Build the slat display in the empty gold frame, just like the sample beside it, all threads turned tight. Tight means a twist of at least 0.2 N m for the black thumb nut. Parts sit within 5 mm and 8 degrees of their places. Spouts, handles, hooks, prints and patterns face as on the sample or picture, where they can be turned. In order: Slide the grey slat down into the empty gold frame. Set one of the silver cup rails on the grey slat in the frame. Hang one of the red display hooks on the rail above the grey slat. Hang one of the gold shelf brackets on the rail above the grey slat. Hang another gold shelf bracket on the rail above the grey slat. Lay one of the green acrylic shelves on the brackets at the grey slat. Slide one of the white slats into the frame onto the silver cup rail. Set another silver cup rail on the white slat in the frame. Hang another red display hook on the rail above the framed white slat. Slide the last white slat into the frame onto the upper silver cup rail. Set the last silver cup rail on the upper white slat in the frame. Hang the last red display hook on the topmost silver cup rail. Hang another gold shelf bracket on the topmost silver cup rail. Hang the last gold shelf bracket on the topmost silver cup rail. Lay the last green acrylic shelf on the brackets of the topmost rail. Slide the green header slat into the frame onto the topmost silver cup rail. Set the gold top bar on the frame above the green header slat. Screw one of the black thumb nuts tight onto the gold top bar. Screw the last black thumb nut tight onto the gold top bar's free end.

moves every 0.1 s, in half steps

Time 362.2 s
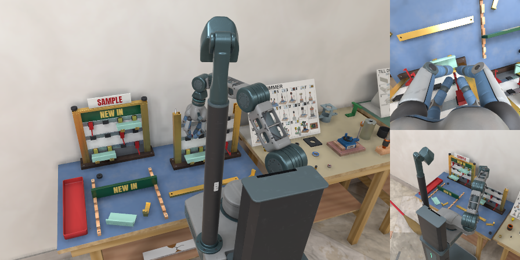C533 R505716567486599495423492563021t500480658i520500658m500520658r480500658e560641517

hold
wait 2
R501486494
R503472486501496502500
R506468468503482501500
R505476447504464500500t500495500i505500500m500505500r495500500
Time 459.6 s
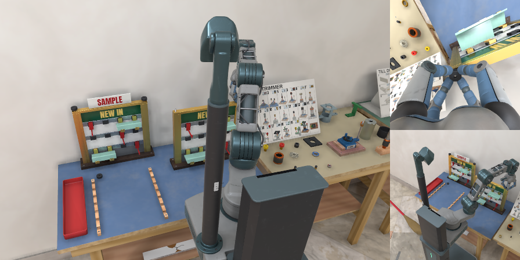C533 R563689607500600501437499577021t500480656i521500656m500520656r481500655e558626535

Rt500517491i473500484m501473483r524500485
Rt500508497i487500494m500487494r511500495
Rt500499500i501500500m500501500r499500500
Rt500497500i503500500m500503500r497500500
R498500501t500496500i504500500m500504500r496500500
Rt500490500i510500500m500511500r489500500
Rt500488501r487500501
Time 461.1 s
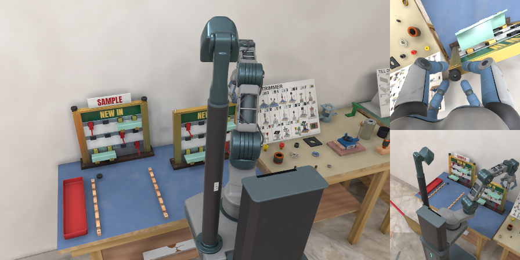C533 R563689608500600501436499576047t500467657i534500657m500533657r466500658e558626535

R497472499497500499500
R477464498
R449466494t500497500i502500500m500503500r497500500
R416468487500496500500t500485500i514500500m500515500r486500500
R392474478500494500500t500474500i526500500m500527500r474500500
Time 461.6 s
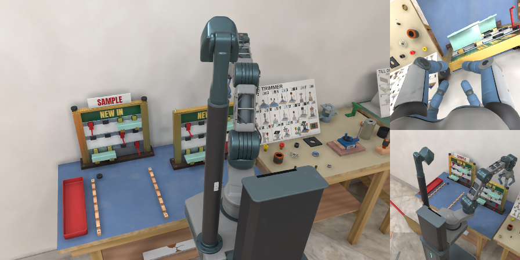C533 R556682607500600500435500576050t500465657i535500657m500534657r465500658e553626535

R381484473500492500500t500465500i535500500m500535500r465500500
R377488469500490500500t500463500i539500500m500539500r461500500
R378494463500488500500t500472500i532500500m500531500r468500500
R380500459500484500500t500483499i520500499r480500499
R382504458500482500500
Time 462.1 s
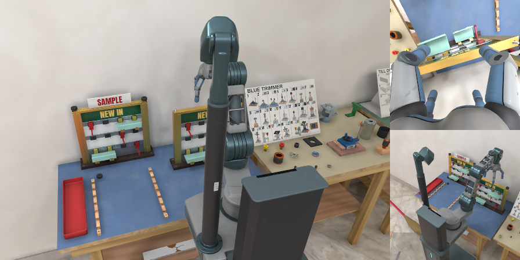C533 R524678598500600500428500570144t500418658i581500658m500581658r419500659e539623528

R382508456500480500500e463498483
R385514452500478500500t500499500e467500485
R388518450500478500500e463500486
R387524448500480500500e455500485
R387530448500482500500
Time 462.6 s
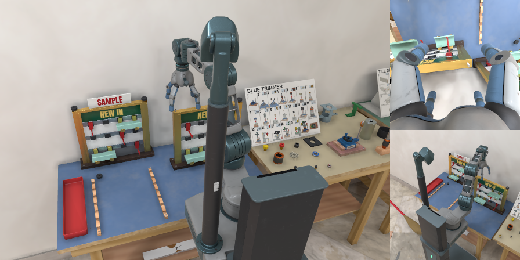C533 R490683584500600500416500554154t500413657i586500657m500586658r414500658e528623523

R392536448500484500500
R395540445498484501500
R397546444498486501500
R398552446501490502500
R400556447501490502500
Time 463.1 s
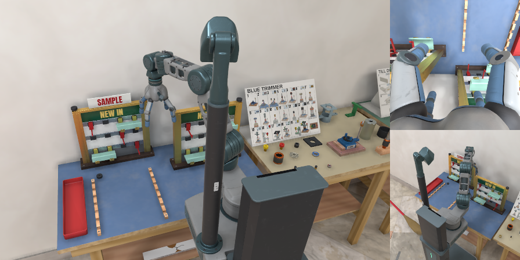C533 R461695570501600500409501542154t500413657i586500657m500586658r414500658e513625520

R404560445500492500500
R409566449500494500500
R409572453501494502500
R412580458499494503500
R416586463499496503500
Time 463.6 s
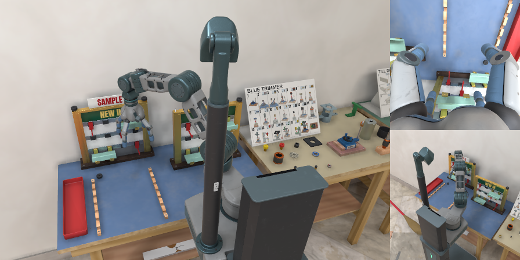C533 R436713557501600500407501536154t500413657i586500657m500586658r414500658e495632519

R420590470501496502500
R425596474
R429600481501498502500
R430604487
R436604493501498502500
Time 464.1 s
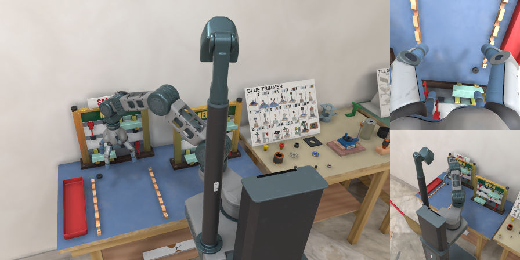C533 R416739550501600500406501534154t500413657i586500657m500586658r414500658e475648519

R445600495
R455586500
R465568501
R475546502
R485528502
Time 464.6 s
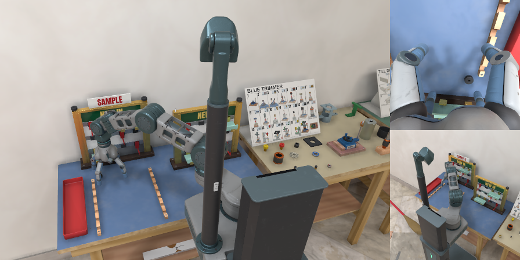C533 R405760549501600500406501534154t500413657i586500657m500586658r414500658e463666519

R493514504
R497506502
hold
hold
hold
hold
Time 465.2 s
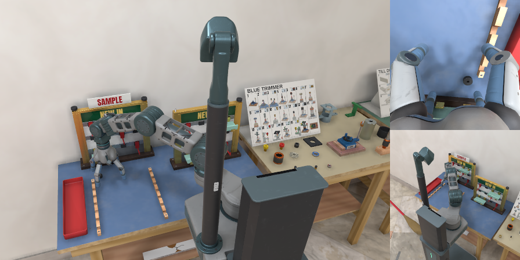C533 R403762549500600500406500534154t500413657i586500657m500586658r414500658e463669519

R503510501
R503520501
R503530501
R502532499
R502526499
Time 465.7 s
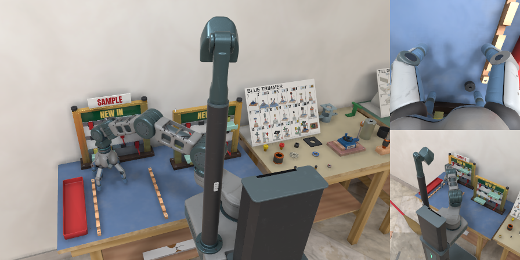C533 R404768549501600500406500534154t500413657i586500657m500586658r414500658e462672519

R500516500t500505500i495500500m500496500r504500500
R501508502
R502504499t500510500i490500500m500490500r510500500
R503500498t500512500i488500500m500489500r511500500
Rt500512500i488500500m500489500r511500500
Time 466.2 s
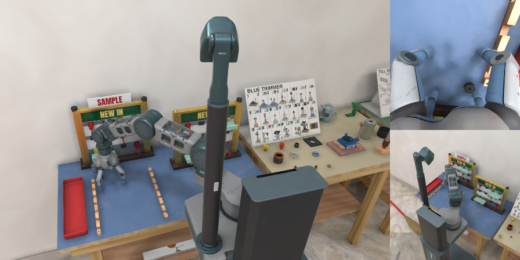C533 R404770549500600500406500534131t500426658i575500658m500576658r424500658e462673519

R504498500t500512500i488500500m500489500r511500500
Rt500512500i488500500m500489500r511500500
R503500501t500512500i488500500m500489500r511500500
R504500500t500512500i488500500m500489500r511500500
Rt500512500i488500500m500489500r511500500
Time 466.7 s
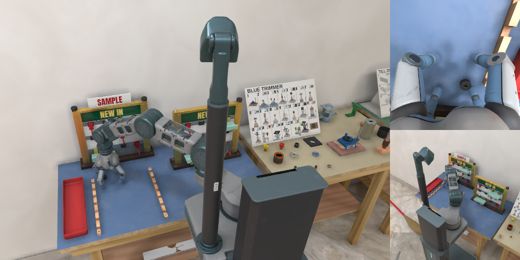C533 R405770549500600500406500534098t500444658i558500658m500561658r439500658e462672520

R503500498t500512500i488500500m500489500r511500500
R503500498t500512500i488500500m500488500r511500500
Rt500512500i488500500m500488500r512500500
Rt500505500i489500500m500488500r512500500
Rt500505500i494500500m500493500r511500500
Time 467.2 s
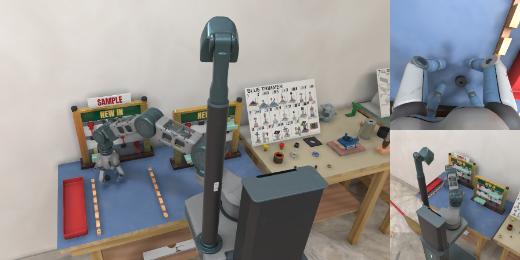C533 R406770548500600500406500534066t500459658i542500658m500544658r455500658e463671520

Rt500505500i494500500m500494500r506500500
Ri495500500m500494500r506500500
Rm500494500r505500500
Rt500503499i495500498m500494498r506500498
Rt500501500i499500500m500497500r503500500
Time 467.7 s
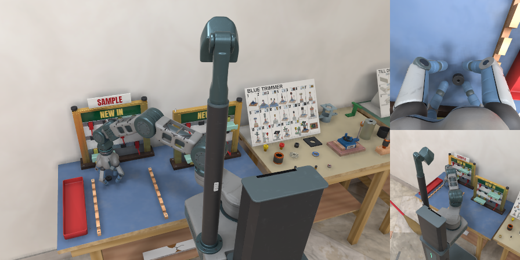C533 R406770548500600500406500534052t500465657i535500657m500536657r464500657e463671520

Rr501500500
Rt500499500
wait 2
R495500503
R490500506
R488500507
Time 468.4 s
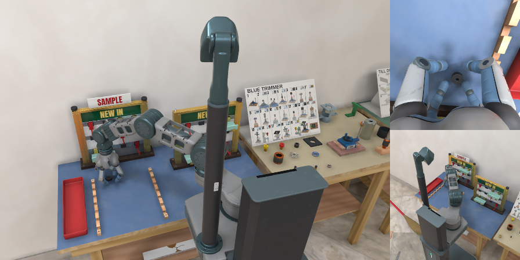C533 R405770549500600500406500534052t500464657i536500658m500536658r464500658e462673520

R491500508
R494500506
hold
hold
Rt500505501i494500500m500493500r506500500
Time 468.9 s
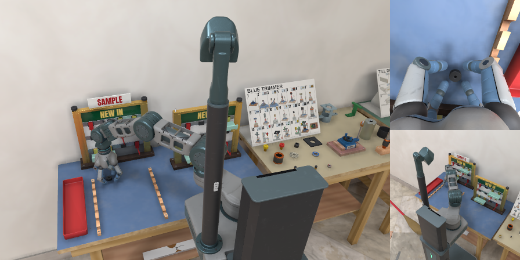C533 R403770550500600500406500534052t500464657i536500658m500536658r464500658e461675520

Rt500511501i488500500m500487500r512500500
Rt500512500i487500500m500487500r513500500
Rt500513500i487500500m500486500r513500500
Rt500504498i496500498m500495498r504500498
Rt500509496i487500494m500486494r513500494
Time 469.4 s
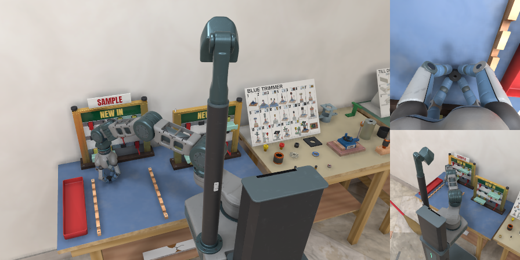C533 R403770550500600500406500534025t500478658i522500658m500522658r478500658e461675520

Rt500515492i478500488m500477487r522500488
Rt500520490i472500484m500471483r528500484
Rm500472483
Rt500518491
hold
hold
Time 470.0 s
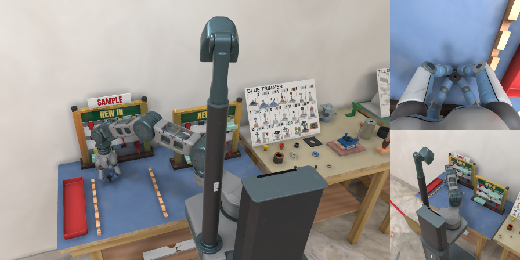C533 R403770550500600500406500534021t500480656i520500656m500520657r480500656e461675520

R500484500
R503466501500496500500
R517452504500486500500
R534444509498476501500
R558428518498466501500
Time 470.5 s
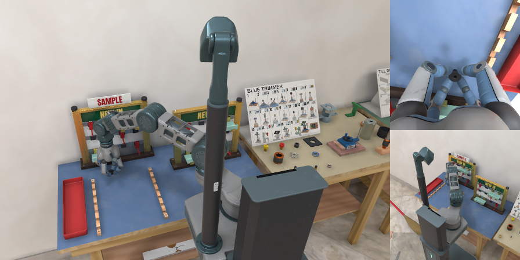C533 R408760551500600500402500521021t500480656i520500656m500520657r480500656e465666521

R575414522499456498500
R583408523499450498500
R584408525499448498500
R585406527499448498500
R586406524499448498500
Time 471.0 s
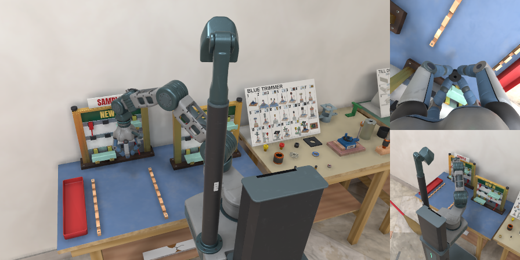C533 R430735558499600500403499476021t500480656i520500656m500520657r480500656e485643524

R586406524499450498500
R586408524499450498500
R584408525499448498500
R584406525501448497500
R586406524501448497500
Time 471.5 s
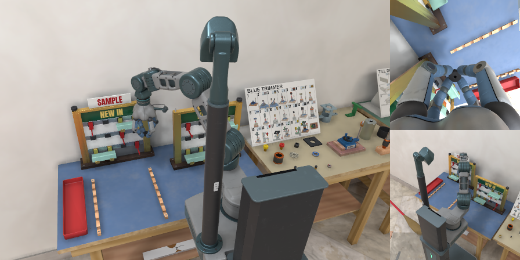C533 R450713564499600500422500438021t500480656i520500656m500520657r480500656e507629522

R587408526499448498500
R586410528499448498500
R583414531499450498500
R575424533499454498500
R567438536499458498500
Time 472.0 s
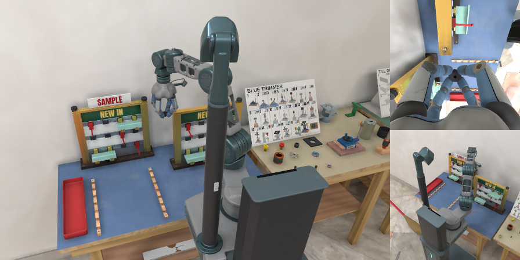C533 R474688572500600500461500408021t500480656i520500656m500520657r480500656e524623520

R553456535499466498500
R540474534500474500500
R524490527500484500500
R512498519500492500500
R505500511500496500500
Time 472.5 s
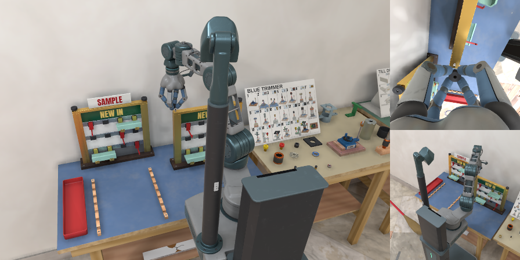C533 R482684579500600500478500402021t500480656i520500656m500520657r480500656e529624523

hold
hold
hold
hold
R501500502
R504502502
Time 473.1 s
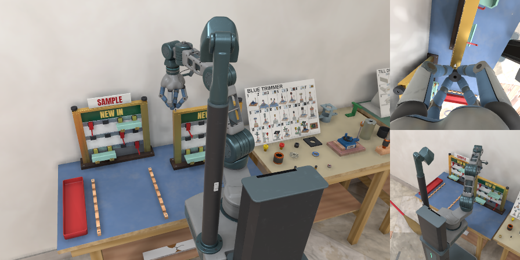C533 R482684579500600500479500402021t500480656i520500656m500520657r480500656e529624524

R505504504
R508504505m500471482r526500485
R508504505
R508504505
R508504505
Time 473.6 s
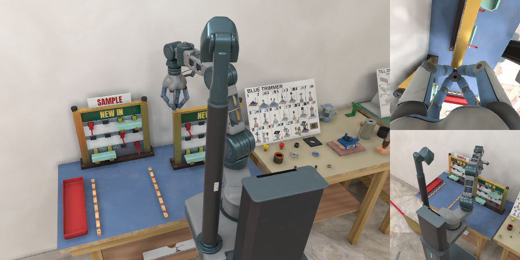C533 R484685581500600500478500402021t500480656i520500656m500520657r480500656e529624524

R505506504
R504508502
R501508502
R500510500
R501512502
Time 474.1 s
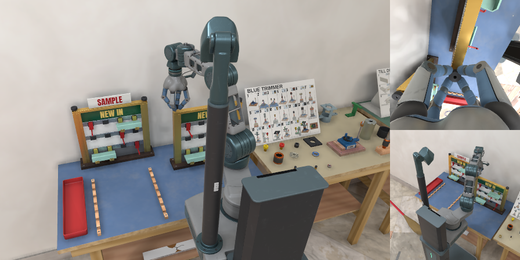C533 R485686581499600500478500402021t500480656i520500656m500520657r480500656e530624525

R501500502
R501498502
hold
hold
hold
hold
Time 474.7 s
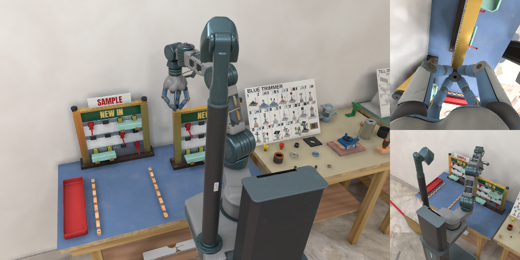C533 R485686581500600500478500402021t500480656i520500656m500520657r480500656e530624525

R500494500502502499500
R498490501
R492490495499502498500
R487494491
R487496491
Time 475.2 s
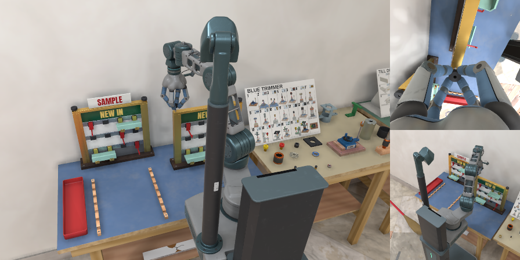C533 R484684580501600500477500403021t500480656i520500656m500520657r480500656e528624524

R490496492
hold
hold
R500500500
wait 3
R504502502
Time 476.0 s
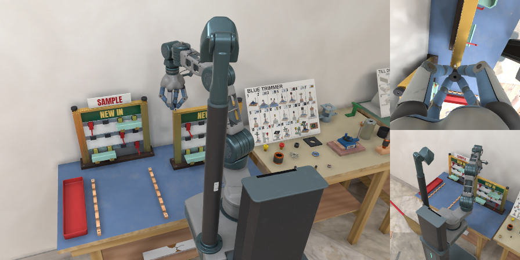C533 R482684579501600500477500403021t500480656i520500656m500520657r480500656e527624524

R507504503
R508504505
R508504505
R508506505
R505508504
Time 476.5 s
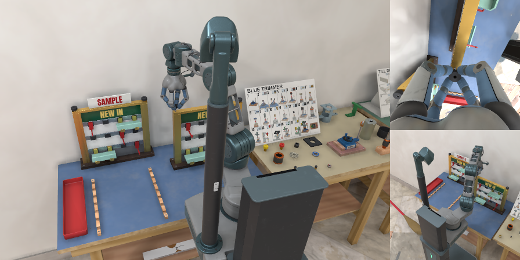C533 R484685580501600500477500403021t500480656i520500656m500520657r480500656e529624524

R503510501
R500510500
R499510498
R500510500
R500508500
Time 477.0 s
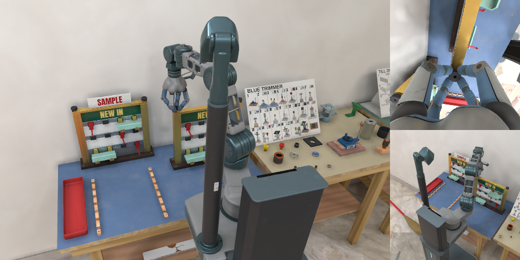C533 R484688581501600500477500403021t500480656i520500656m500520657r480500656e529624524

R500506500
hold
hold
R500502500500546500500t500517491i475500486m500472483r525500486
R500502500500592500500
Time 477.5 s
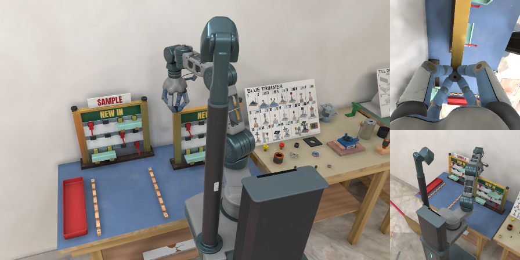C533 R484688581500600500456500410021t500480656i520500656m500520657r480500656e529624524

R500502500500610500500m500473484r524500487
R500502500500612500500
R499500498500612500500t500516492i476500487r523500487
R499500498500612500500
R499500498500612500500
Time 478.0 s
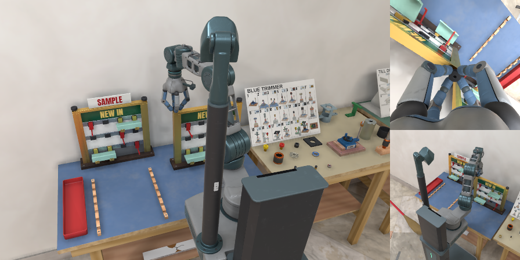C533 R484688581500600500400500491021t500480656i520500656m500520657r480500656e527623522

R499500498500612500500
R499500498500612500500
R499500498498612501500
R499500498498612501500
R499500498500612500500
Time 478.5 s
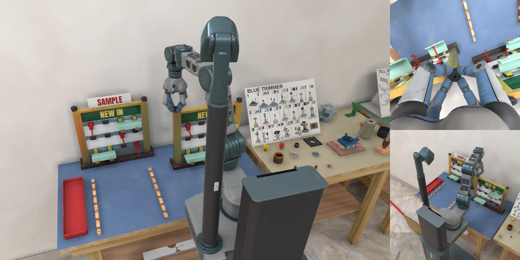C533 R484688581500600500442500581021t500480656i520500656m500520657r480500656e524622520

R499500498500612500500
R499500498500612500500
R499500498498612501500
R499500498498612501500
R499500498500612500500
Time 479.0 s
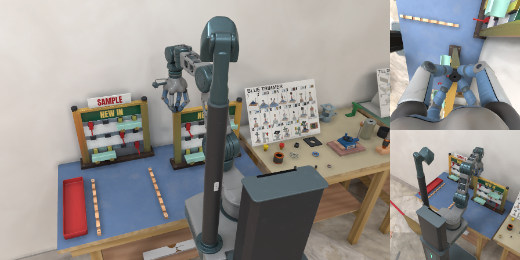C533 R485688581499600500540501592021t500480656i520500656m500520657r480500656e521622518

R499500498500612500500
R499500498500612500500
R497498499500610500500
R497498499500612500500
R497498499500612500500
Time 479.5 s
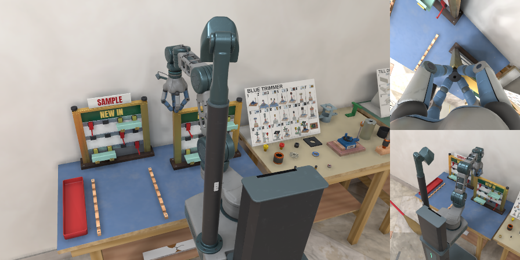C533 R485688581500600500597500522021t500480656i520500656m500520657r480500656e517622516

R497498499500612500500
R497498499502612499500t500512494i482500491m500480489r518500491
R497498499502612499500t500504498i494500497m500493497r506500497
R497498499500604500500t500499500i501500500m500501500r499500500
R497498499500566500500t500497500i503500500m500503500r497500500
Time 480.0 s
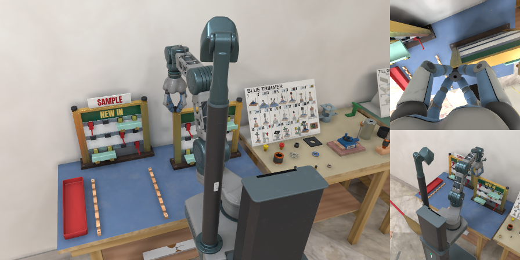C533 R484688581500600500566500425024t500478657i522500657m500522657r479500657e513622514

Rt500495500i504500500m500505500r495500500
Rt500490500i509500500m500510500r490500500
R500500500t500492501i510500500m500510500
R501500502500496500500i506500500m500506500r494500501
R503500501500458500500
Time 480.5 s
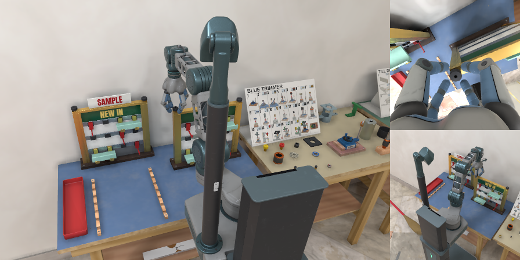C533 R484688581500600500566500425044t500469657i532500657m500532657r469500657e512622514

R500500500500414500500
R500500500500392500500
R500500500500388500500
R503500501500388500500
R503500501500388500500
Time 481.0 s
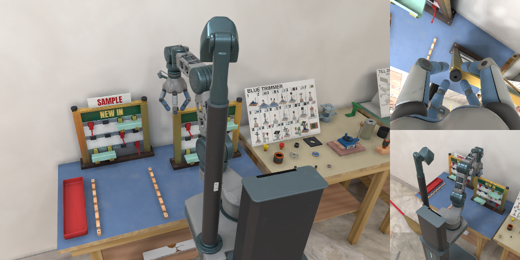C533 R484688581500600500599500514044t500469657i532500657m500532657r469500658e515622515

R500500500498388501500
R500500500498388501500
R500500500500388500500
R500498500500386500500
R500498500499386498500
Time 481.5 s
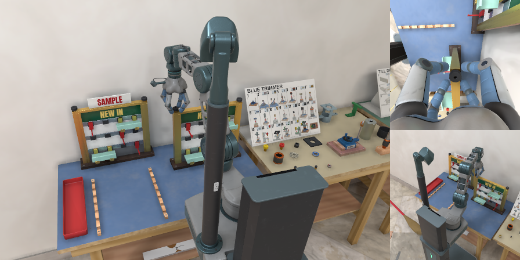C533 R484688580500600500547500588044t500468657i532500657m500532657r469500658e519622517

R501500502499388498500
R500500500500388500500
R500500500500388500500
R500500500500388500500
R500500500500388500500
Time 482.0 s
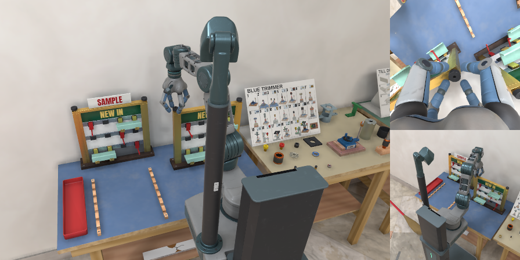C533 R484688581500600500439500579044t500469657i532500657m500532657r469500658e523622519

R500500500499388498500
R500500500499388498500
R500500500499386498500
R500500500500386500500
R500500500500388500500
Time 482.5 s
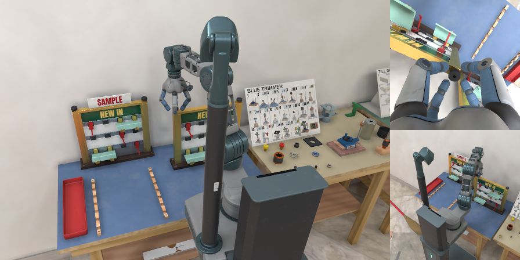C533 R484688581501600501400501498044t500469657i532500657m500532657r469500658e525622521

R500500500500388500500
R502500499499388498500
R502500499499388498500
R500500500500388500500
R500500500500388500500t500505500i496500500m500496500r505500500
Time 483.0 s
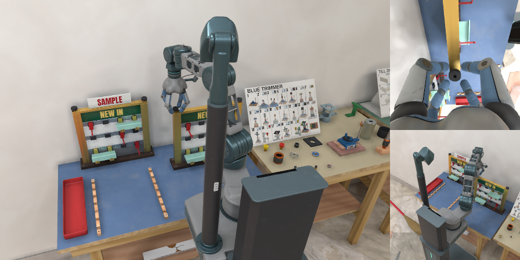C533 R484688581501600501460501408044t500469657i532500657m500532657r469500658e528623523

R500500500500388500500t500512500i489500500m500488500r512500500
R500500500500392500500t500512500i489500500r512500500
R500500500500428500500t500510500i489500500m500488500r511500500
R500498500500472500500t500500499i495500500m500495500r506500500
Rt500504498i497500499m500496498r505500498
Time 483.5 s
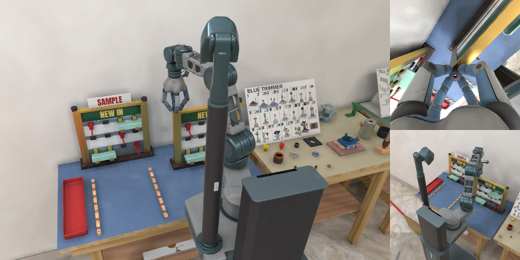C533 R484688581500600501523501403025t500478658i522500658m500521659r479500659e529624524

Rt500511494i487500493m500486492r515500492
R500500500500506500500t500516493i480500489m500480489r520500488
R500500500500542500500
R500500500500584500500t500513494i482500490r519500490
R500498500501608502500t500514493i481500489m500480489r520500489
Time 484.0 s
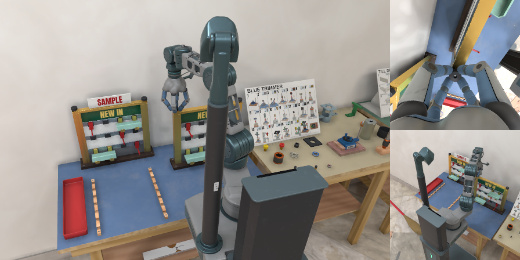C533 R484688581500600501482501402022t500480657i521500657m500520657r480500657e528624523

R500498500501614502500t500516492i478500488m500477487r522500487
R499498498501614502500t500517491i476500486m500475485r525500485e501498497
R499498498498612501500t500518491i475500486m500474485r526500485
R501498497498612501500
R499498498500612500500
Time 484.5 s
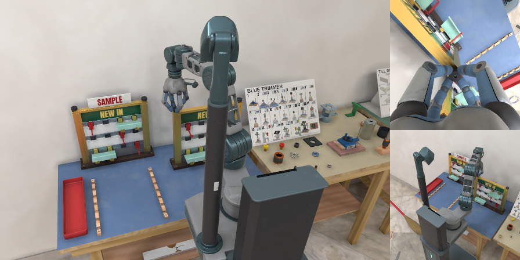C533 R484688581500600501406500466021t500480657i521500657m500520657r481500657e528623523

R499498498501612502500
R499498498501614502500
R499498498500614500500
R499498498500612500500
R499498498501612502500
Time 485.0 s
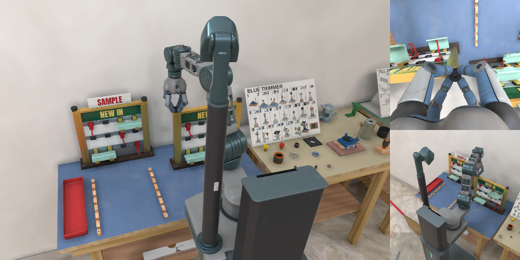C533 R485689581501600501423500564021t500480657i521500657m500520657r481500657e525622520

R499498498501612502500
R499498498501612502500
R497498499501614502500
R497498499501614502500
R497500499501612502500
